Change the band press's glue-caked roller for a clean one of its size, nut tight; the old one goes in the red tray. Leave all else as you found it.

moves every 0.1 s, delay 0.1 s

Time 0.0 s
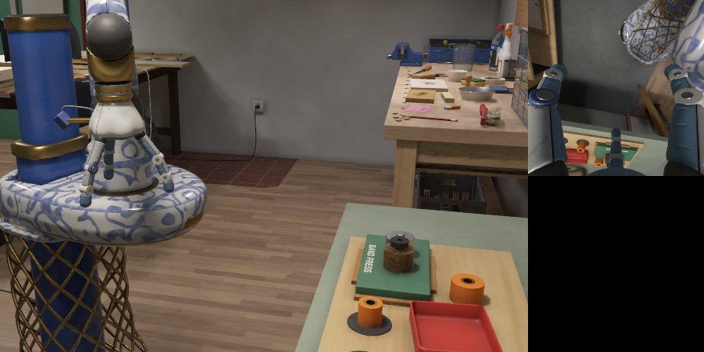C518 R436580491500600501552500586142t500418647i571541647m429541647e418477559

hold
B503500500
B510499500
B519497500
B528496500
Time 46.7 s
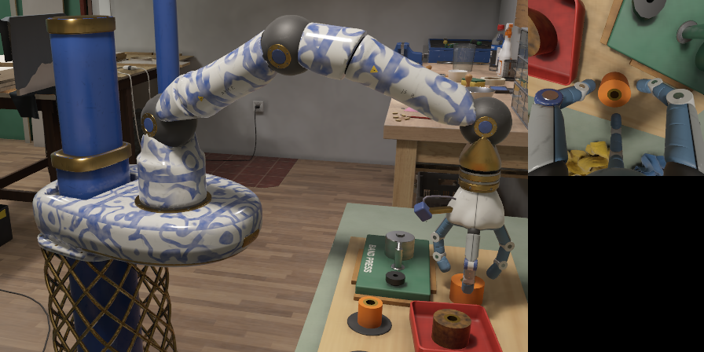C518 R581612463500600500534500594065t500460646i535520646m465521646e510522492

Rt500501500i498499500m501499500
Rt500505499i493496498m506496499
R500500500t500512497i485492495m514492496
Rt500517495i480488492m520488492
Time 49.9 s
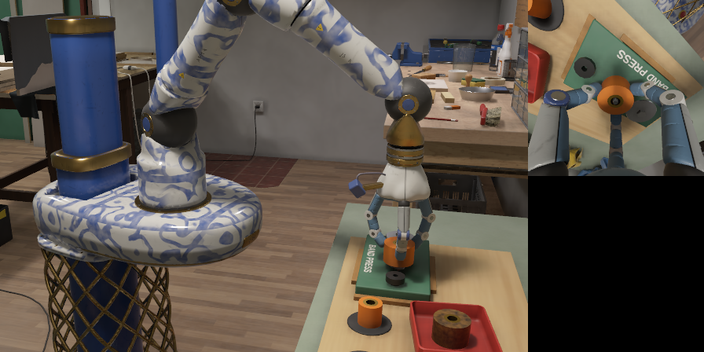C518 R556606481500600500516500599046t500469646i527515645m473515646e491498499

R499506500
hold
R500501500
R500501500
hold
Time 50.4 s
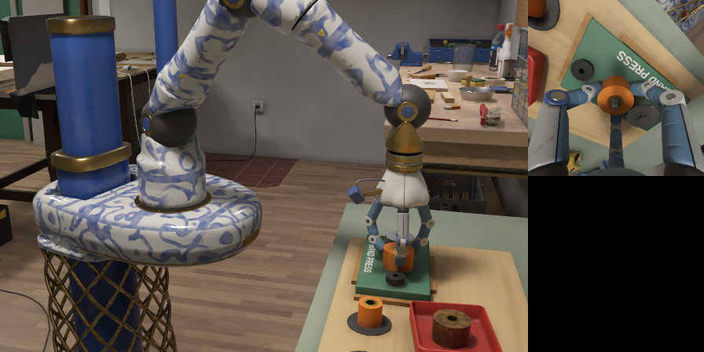C518 R556607481501600500516500599046t500469646i527515645m473515646e491499499

hold
Rt500507498i491495497m509495497
R500500500500499501500t500499500i499500500m501500500
R500499500i501500500m499500500
R500498500500500500500t500499500i501500500m499501500
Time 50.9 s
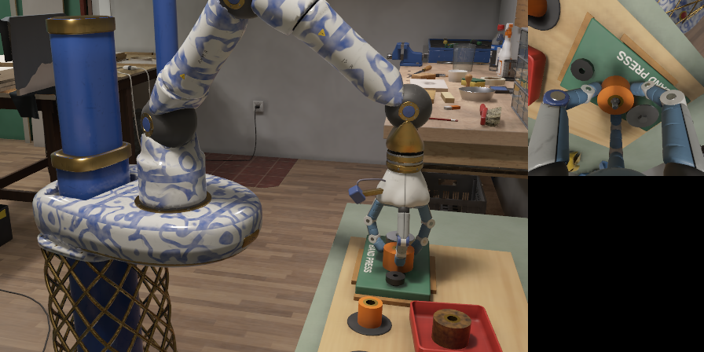C518 R556607481500600500515500599049t500467646i528516646m472516646e492499499

R500493500t500498500i501501500m498501500
R500488499t500500499i499500500m501500500
R499484497t500498500i501501500m499501500
R498485491t500499500i502501500
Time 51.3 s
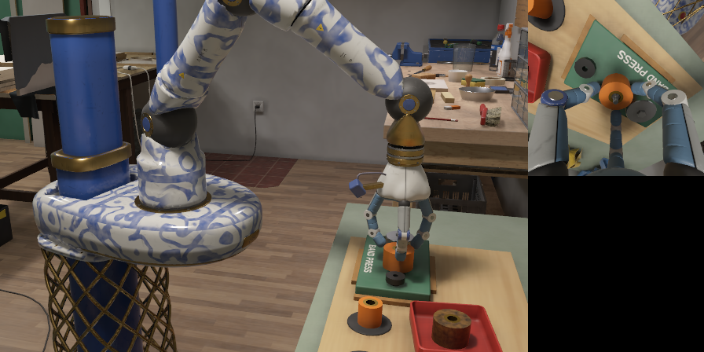C518 R556603480500600500515500599051t500466646i528517646m471517646e490497500

R494491478t500498500m497501500
R491498466t500498500i502501500
R491504468t500498501m498501501
R494509478i501501501
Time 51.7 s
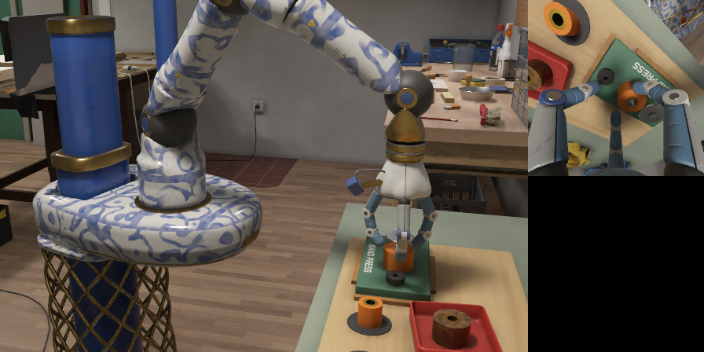C518 R552601469500600501515499599056t500463646i531518646m469518646e487498496

R498511489
R499511496
R499507500
hold
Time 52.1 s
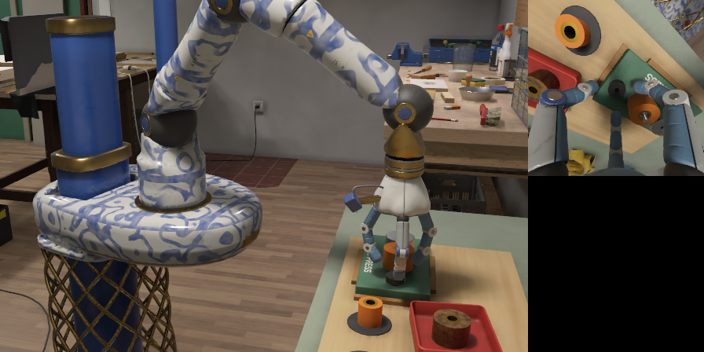C518 R552605466500600500515500599058t500463647i532519647m468518647e488500493

hold
hold
R500503501t500505500i495497500m505497500
R500508501
R500512501t500506500i495497500m505497500
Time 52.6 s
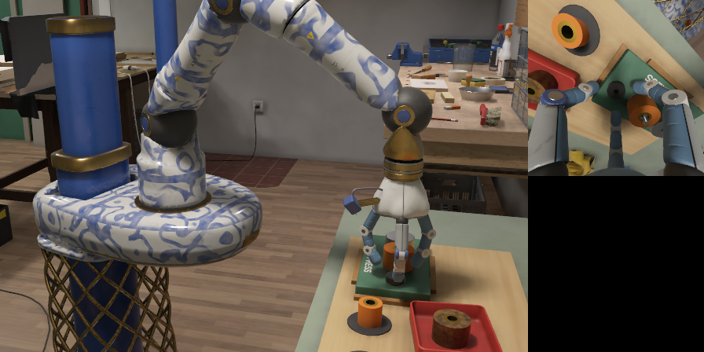C518 R552607466500600500515500599051t500466647i528517647m471517647e489501493

R500513501t500507500i494496500m506497500
R500510501t500511500i491494500m510495500
R499505500t500505499i497498499m503498499
R499502500t500505498i493496497m507496497
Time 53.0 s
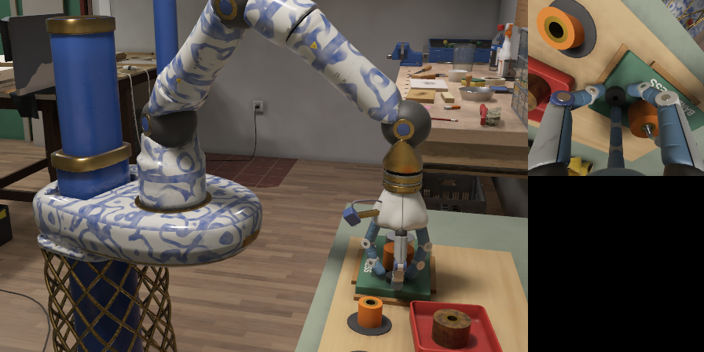C518 R552611466500600500515500599033t500476647i521512647m479512647e490503492

Rt500502500i498499500m502498500
Rt500503501i497498501m503498501
Rt500499500i501500500m499500500
R500499500t500504498i493496497m506497497
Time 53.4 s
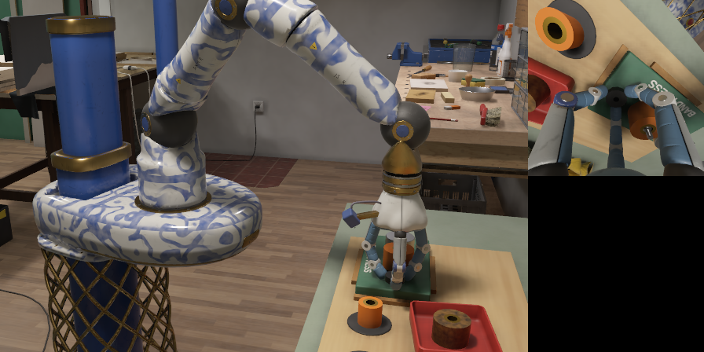C518 R552611466500600500515500599029t500478647i519511647m481511647e490503492

R500494500t500509495i487493493m512493493
R500486500t500511495i486492492m514492492
R500474500i487492493m513493494
R500466500500498500500
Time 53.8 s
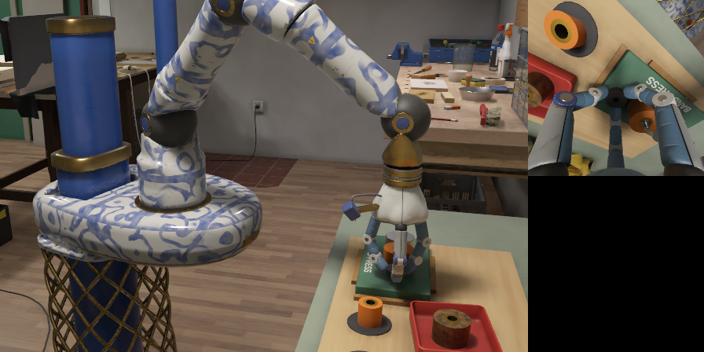C518 R552605466500600500515500599025t500479645i518510645m482509645e488500494

R501469503500487500500
R502478507500474500500
R503490512500461500500
R505497515500451500500
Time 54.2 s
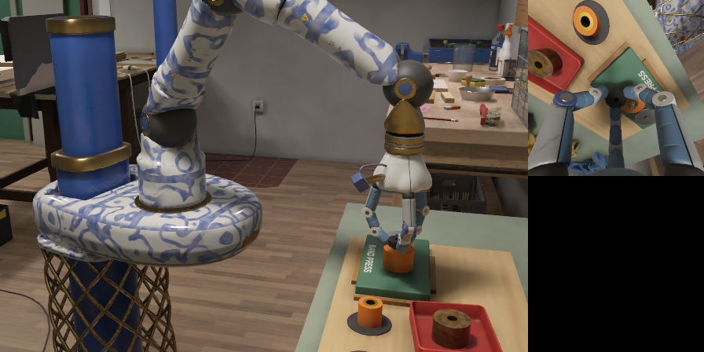C518 R553596469500600500479500598025t500479645i518510645m482509645e484497495

R505500517500447501500
R505500517500446500500
R505500517500448499500
R505500516500451500500e497507488
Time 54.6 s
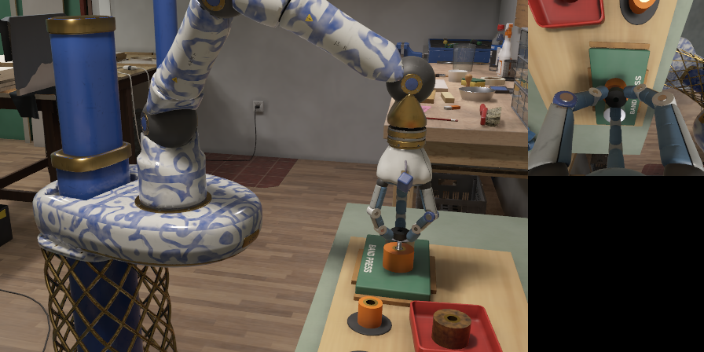C518 R555596477500600500415500553025t500479645i518510645m482509645e483498492

R504502513500462500500e496511482
R502503508500476500500e495513481
R500503504500489500500e496510486
R501503501e498507491
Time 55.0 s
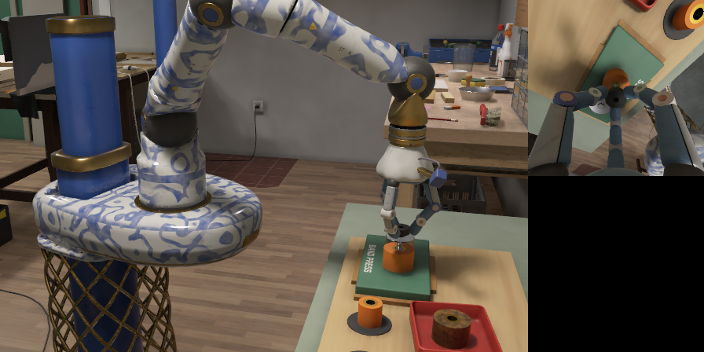C518 R556597480500600500401500515025t500479645i518510645m482509645e481503485

hold
R500500499500500500500
hold
hold
hold
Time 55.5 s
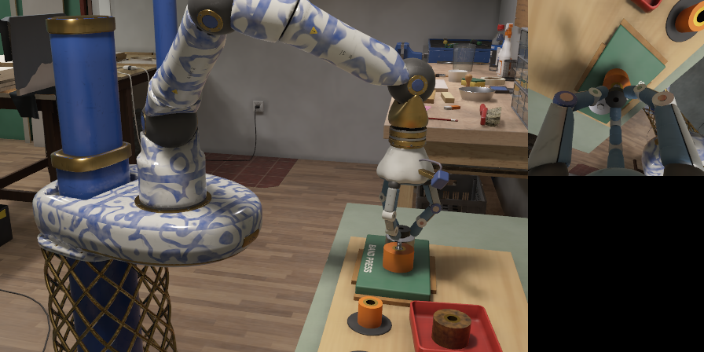C518 R556597480500600500401500514025t500479645i518510645m482509645e481504484

R499501500m513495494
R498502501e498502496
R498503501e497505493
R499504500e498506493
R500504500e499505495
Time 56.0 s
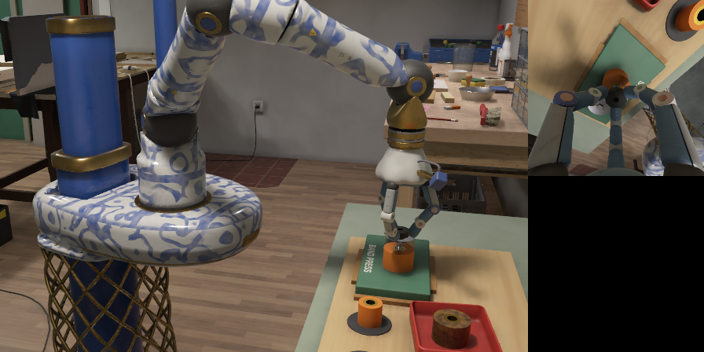C518 R556598481500600500401500514025t500479645i518510645m482510645e481506482

R500503500
R500504500
R500505500
R500504500
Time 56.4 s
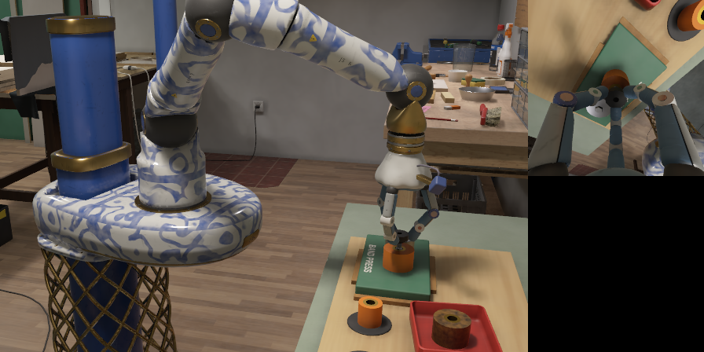C518 R556600481500600500401500514025t500479645i518510645m483510645e481507481

R500503500
R500502500
hold
hold
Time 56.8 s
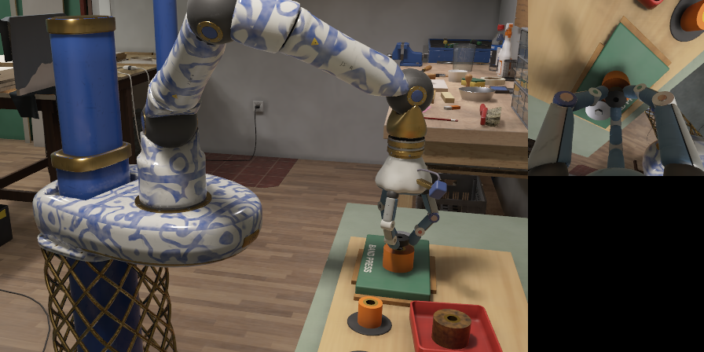C518 R556601480500600500401500514025t500479645i518510645m483510645e481507481

R499501500500525500500
R500501500501550500500
R500501500501558500500
R500501500500560500500
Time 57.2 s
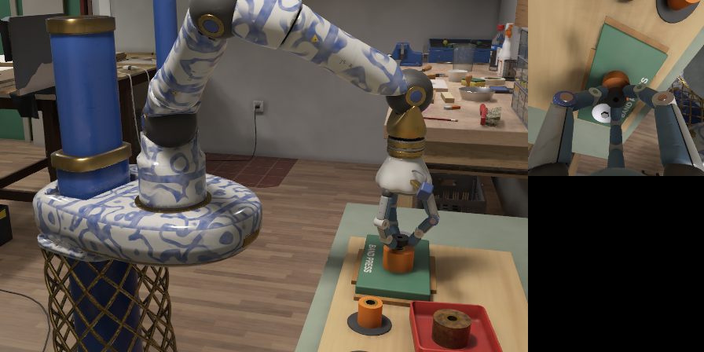C518 R556601481500600500419500558025t500479645i518509645m483510645e483504486

R499500500500559500500
R499500500501560500500
R499501500501560501500
R499501500501559501500
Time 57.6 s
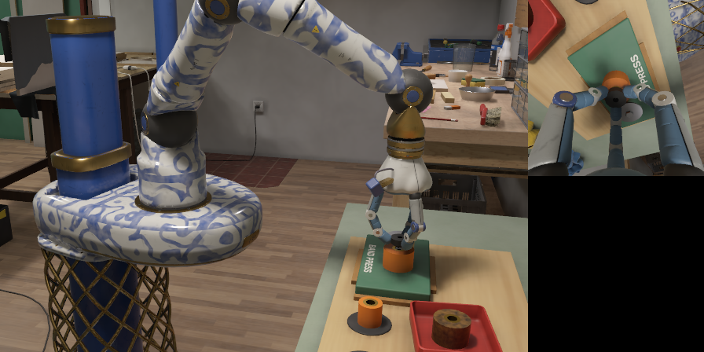C518 R556601480501600500495500600025t500479645i518509645m483510645e486499493

R499500500500559500500
R499501501500559500500
R499501501501559501500
R499500501501559500500i487494494m512493494
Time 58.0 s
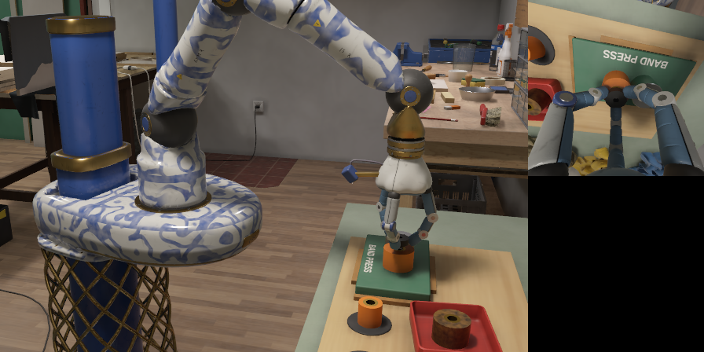C518 R556601480500600500574500567025t500479645i518510645m482510645e489497500

R499501501500559500500
R499501501500559500500e506498511
R500500501501559500500
R500501501501559500500
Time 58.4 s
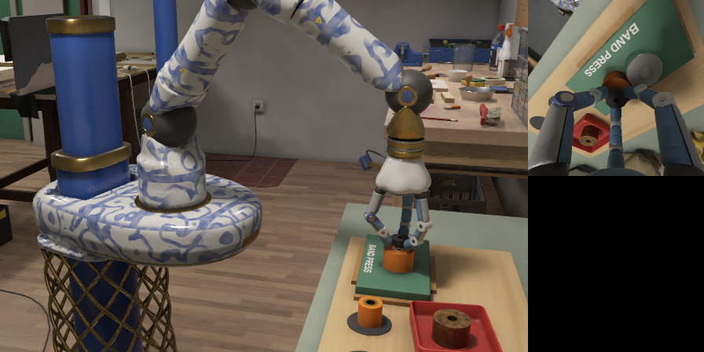C518 R556601480500600500599500484025t500480645i518511645m482510645e492495505

R500501501501559500500
R500501501500560500500
R500501501500560500500
R500501501501559500500
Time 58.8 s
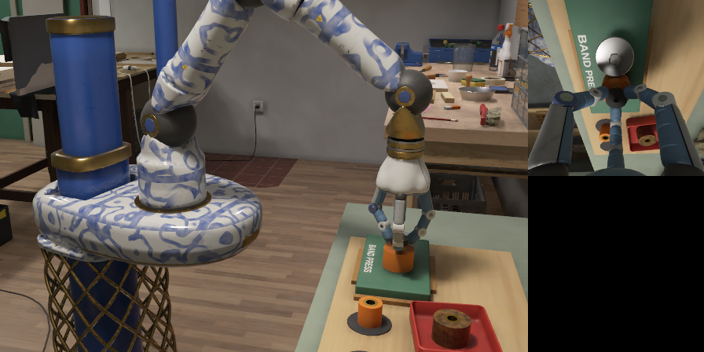C518 R556601480500600500550500413025t500480645i518511645m482510645e495495511

R500501501501559500500t500508497i487492493m513493494
R500501501500559500500
R500501501500559500500
R500501500501559500500
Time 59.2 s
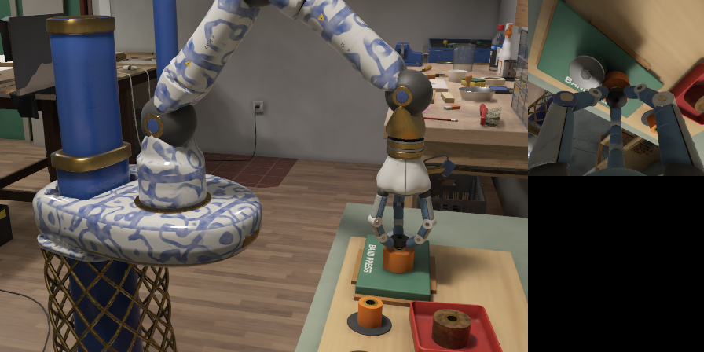C518 R556601481500600500463500407025t500479645i518510645m483510645e498495517

R500501500501559500500
R500501500500559501500
R500501500500559501500e506502510
R500501500500559500500
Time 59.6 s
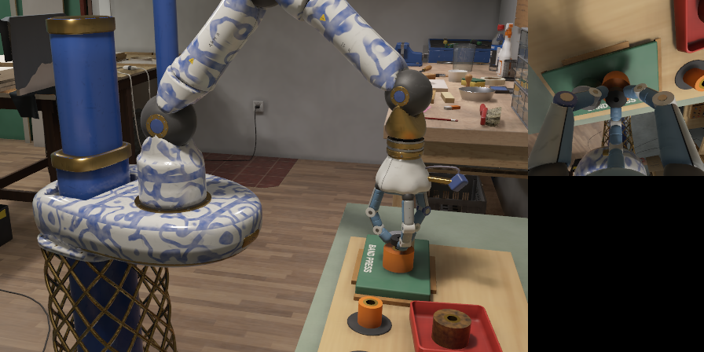C518 R556601481500600500405500470025t500479645i518510645m483510645e501495522

R499501500500559500500
R500501500500555500500
R499501500500535500500
hold
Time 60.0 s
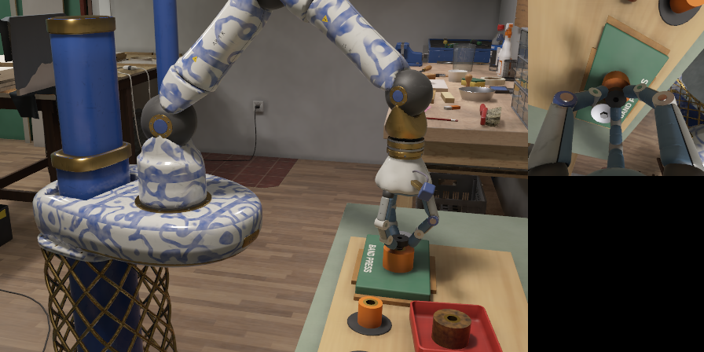C518 R556601481501600500413500550025t500479645i518510645m483509645e503496526

Re503502503
R499501499500500501500
hold
hold
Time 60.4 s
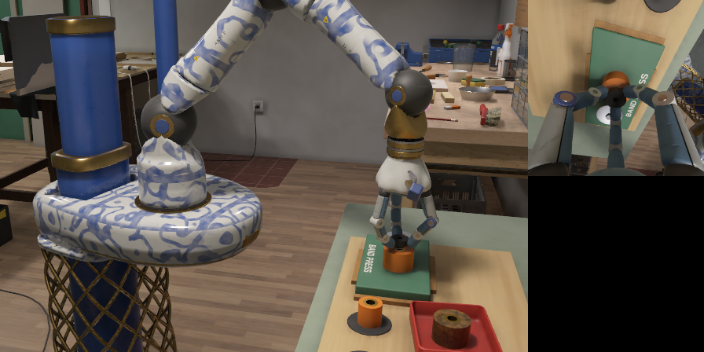C518 R556602481500600500416500554025t500479645i518509645m483509645e504497527

R500500500500496500500t500508497i490496496m509496496
R500499500500492500500t500503499i496498499m503499499
R500499500500481500500t500499500i501500500m500501500
R500498500500469500500t500498500m500501500
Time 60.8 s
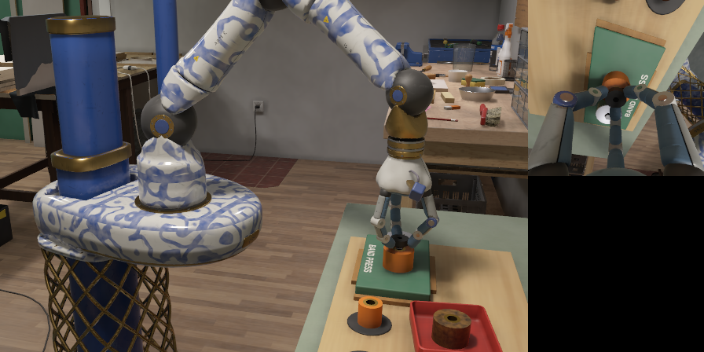C518 R556601481500600500411500546027t500478646i518511645m481509645e503496526

R500498499500456500500t500498500i502500500m499501500
R500499499500446500500t500498500m499501500
R500500500500441500500i501500499
R500500500500441500500
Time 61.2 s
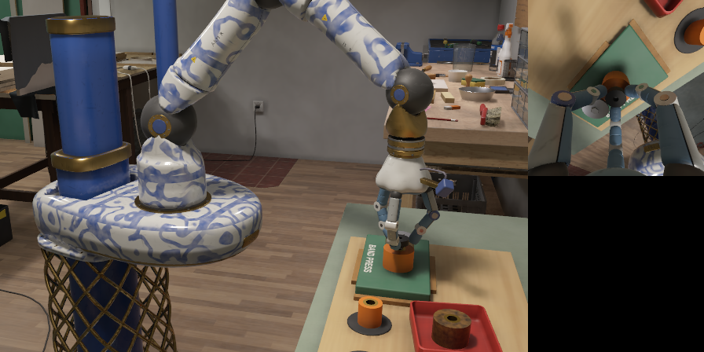C518 R556601481500600500403500477031t500476646i521511646m480510646e501495522

R500500500500442500500t500499500i502501500m498502500
R500500500500442500500
R500500500500441500500i501501501
R500499500500441500500t500499501i501501501m498501501
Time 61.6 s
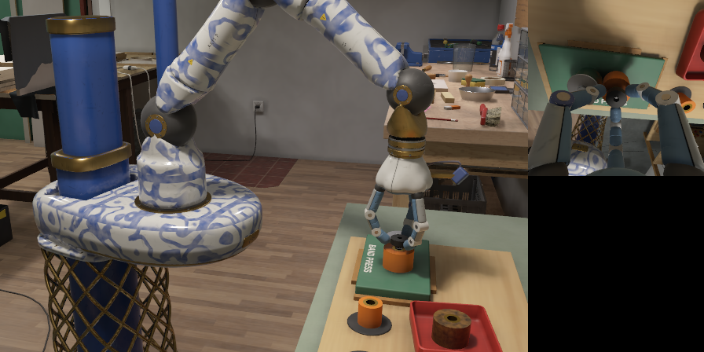C518 R556601481500600500456500410034t500475646i522512645m478512646e498495516

R500499500500440499500t500498501i501501501m498501501
R500500500500441499500i501501501
R500500500499442500500
R500500500499442500500
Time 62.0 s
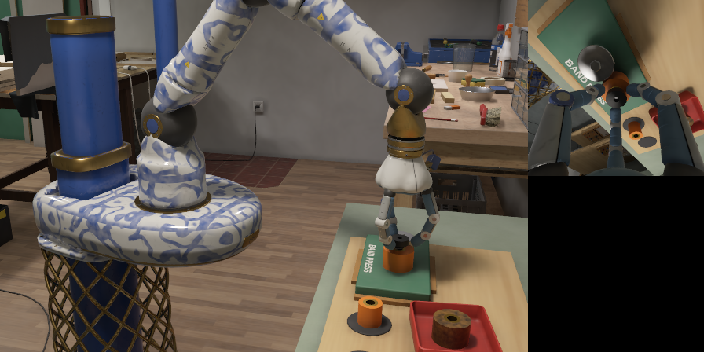C518 R556601481500600500543500410038t500473647i523513646m477513646e495495512

R499500500500441500500
R499500499500441500500m500501500
R500500500500441500500
R501500500500441500500e494503484
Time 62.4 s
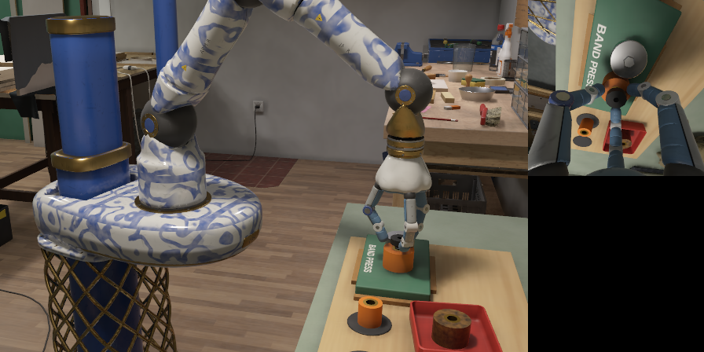C518 R556601481500600500597500477038t500473647i523513647m477513646e492495506

R500500500499441500500
R500500500499441500500
R500499500500441500500
R500500500500442500500
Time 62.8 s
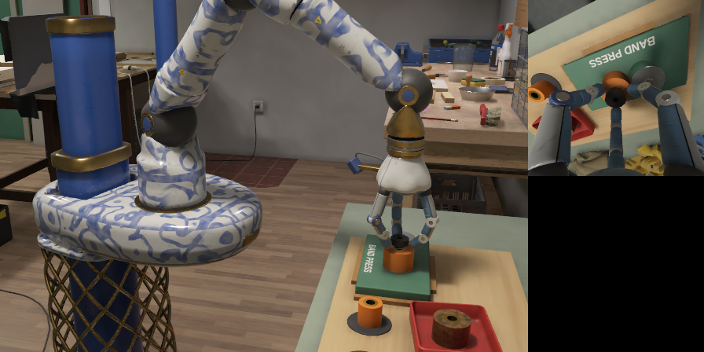C518 R556601481500600500579500562038t500473647i523513647m477514646e489497500

R500500500499442500500
R500500500499441500500
R499500500500441500500
R500500500500441500500e492509481
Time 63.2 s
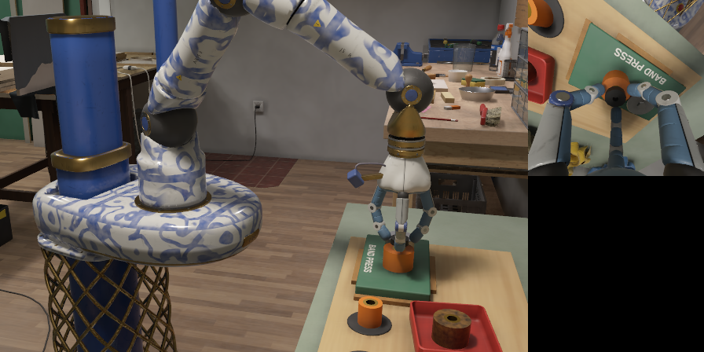C518 R556601481500600500502500600038t500473647i523513647m477514646e486499494

R500500500500442500500
R500500500500441500500t500503500i497499500m502498500
R500500500499441499500t500505500i495498500m504497500
R500500500499445499500t500505500
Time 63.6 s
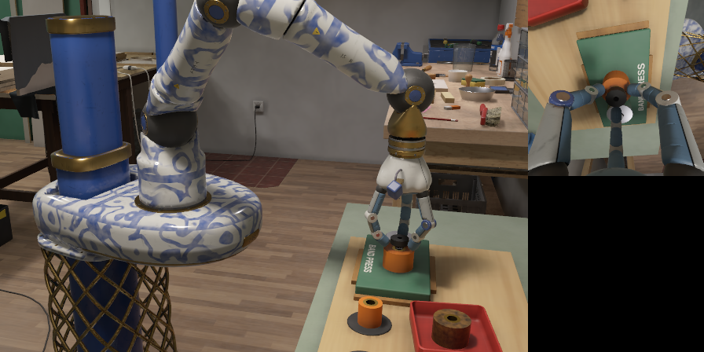C518 R556601481500600500423500564036t500474647i522513647m477513646e483503486

R499500500500466500500t500505500i496497500m504498500
Rt500504500i496497500m504498500
Rt500503499i496497498m504498498
R500500500500500500500t500507496i490494494m510494495
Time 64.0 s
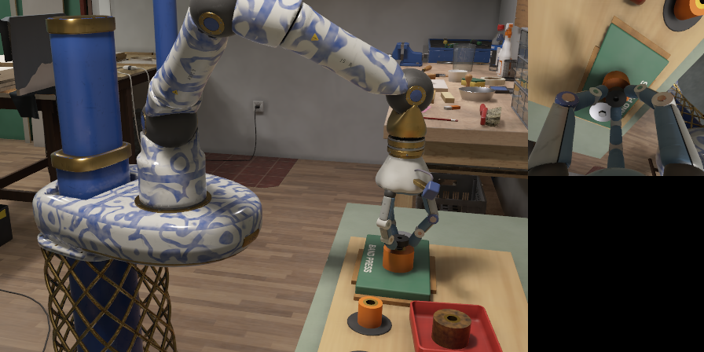C518 R556601480500600500404500528028t500478647i519511647m481511647e482505484

Rt500512494i484491491m515491492
R500499501500504500500t500512494i485491491m516491492
R500499501500525500500
R500499500500546500500i485491492
